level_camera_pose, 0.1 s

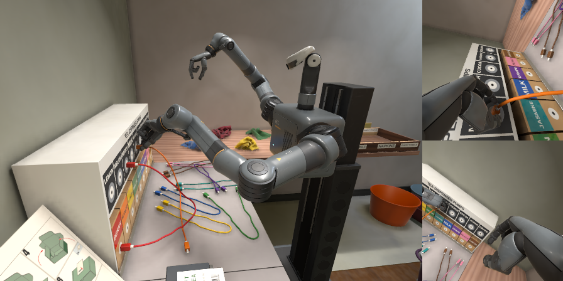R -77 67 1201, -13 99 -9, -98 -14 -14, 12, tips 17 26 124, 25 66 125, 6 44 75, -13 40 67. L -272 310 829, -67 73 -14, 39 18 -90, 13, tips 16 -26 124, 25 -66 125, 6 -44 74, -13 -40 66. Base. Camera 567, 0 33 94, 100 -1 0
R481517550487599491402486486012t500500500i500500500m500500500r500500500 L432577457433573486539518410013t500500500i500500500m500500500r500500500 B500500500

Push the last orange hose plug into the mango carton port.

Ri501501499m500499500 L436576457434573486540519410012i499500500
